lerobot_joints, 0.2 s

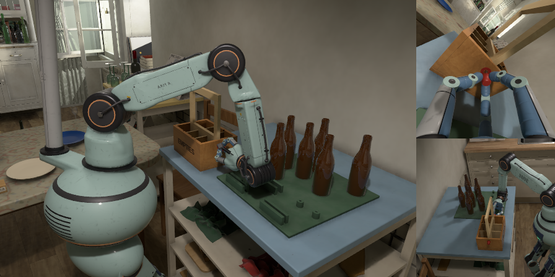R joints 62 58 106 63 95 -101, 319 -210 91, 56 82 -11, 80 -50 34, 14, tips 0 -14 146, 14 7 146, -13 7 146. Torso joints 292. Base. Camera -635 -735 596, 78 49 -39, 53 -85 1
{"j1.pos": 62.3, "j2.pos": 58.1, "j3.pos": 105.9, "j4.pos": 62.7, "j5.pos": 95.0, "j6.pos": -101.5, "grip.pos": 10, "thumb_x.pos": 0.0, "thumb_y.pos": -14.5, "thumb_z.pos": 145.8, "index_x.pos": 13.9, "index_y.pos": 7.5, "index_z.pos": 146.0, "middle_x.pos": -13.0, "middle_y.pos": 7.3, "middle_z.pos": 146.1, "t1.pos": 292.4, "forward.pos": 0.0, "left.pos": 0.0, "turn_left.pos": 0.0}

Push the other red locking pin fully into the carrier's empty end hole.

{"j1.pos": 62.2, "j2.pos": 58.1, "j3.pos": 106.2, "j4.pos": 62.9, "j5.pos": 94.9, "j6.pos": -101.6, "grip.pos": 0, "thumb_x.pos": 0.0, "thumb_y.pos": -6.9, "thumb_z.pos": 142.3, "index_x.pos": 3.5, "index_y.pos": 2.3, "index_z.pos": 140.5, "middle_x.pos": -3.1, "middle_y.pos": 2.0, "middle_z.pos": 140.8, "t1.pos": 292.4, "forward.pos": 0.0, "left.pos": 0.0, "turn_left.pos": 0.0}
